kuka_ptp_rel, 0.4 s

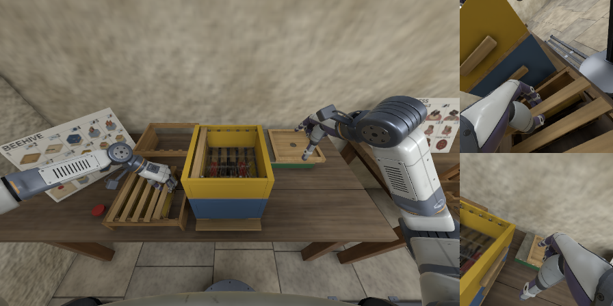R joints 38 46 -12 132 50 -97 51, 498 -227 358, 16 25 -95, 99 -6 15, 71, tips 15 -12 123, 15 103 124, 6 43 74, -10 40 66, -22 39 60. L joints 70 66 -90 98 116 -56 -73, 469 268 121, 1 0 -100, 0 100 0, 19, tips 15 -29 124, 24 -63 125, 7 -63 125, -10 -40 62, -21 -39 56. Torso joints 731. Base. Head 0 46. Camera 131 0 684, 70 0 -72, 0 -100 0

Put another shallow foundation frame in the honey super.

R: PTP_REL {A1 0.15, A2 -0.06, A3 -0.09, A4 -0.10, A5 0.00, A6 -0.06, A7 -0.01}
R: GRIP(70.7)
L: PTP_REL {A1 8.93, A2 2.57, A3 3.38, A4 4.58, A5 1.96, A6 -8.88, A7 7.83}
L: GRIP(3.9)
L: SET_thumb({thumb_x 0.6, thumb_y -0.9, thumb_z -0.1})
L: SET_middle({middle_x -0.1, middle_y 1.4, middle_z -0.4})
L: SET_ring({ring_x 0.1, ring_y -0.4, ring_z -3.1})
L: SET_little({little_x -0.5, little_y -0.3, little_z -2.2})
